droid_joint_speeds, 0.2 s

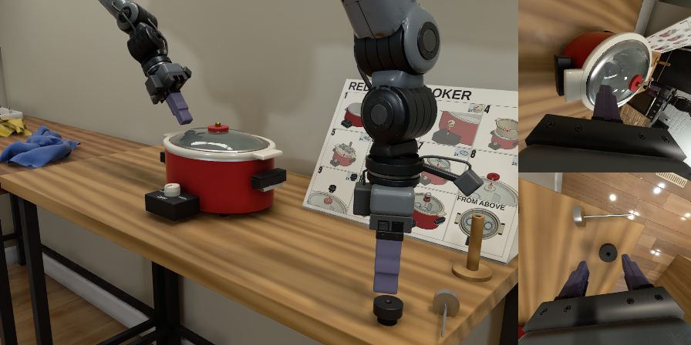R joints 66 90 -127 82 -30 7 -36, 187 -663 67, 0 1 -100, -85 -53 0, 60. L joints 76 33 -121 114 -18 -14 -24, 339 -25 174, 4 -64 -77, 4 -77 64, 0. Torso joints 698. Base. Camera -361 -991 369, 67 69 -26, 72 -70 0

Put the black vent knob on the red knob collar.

[-0.06, -0.04, -0.04, -0.13, 0.12, 0.10, -0.08, 0.36, 0.00, 0.00, 0.00, 0.00, 0.00, 0.00, 0.00, 0.99, 0.000, 0.000, 0.000, 0.00]
